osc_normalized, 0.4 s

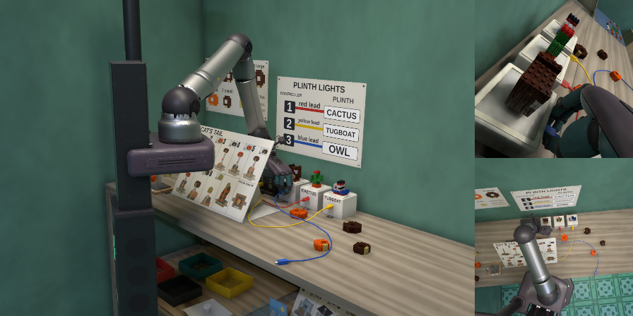R 477 171 47, 5 1 -100, 40 -92 1, 7, tips 15 35 124, 24 57 125, 7 58 125, -10 40 60, -21 40 55. Base. Camera -212 -1426 602, 29 93 -24, 95 -30 0

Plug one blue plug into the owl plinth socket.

[0.017, 0.010, 0.001, 0.001, -0.006, -0.233, 1.00, 0.006, 0.036, -0.028, -0.003, -0.027, -0.013, -0.002, -0.022, -0.012, 0.000, 0.006, -0.006, -0.004, 0.004, -0.017, 0.000, 0.000, 0.000]
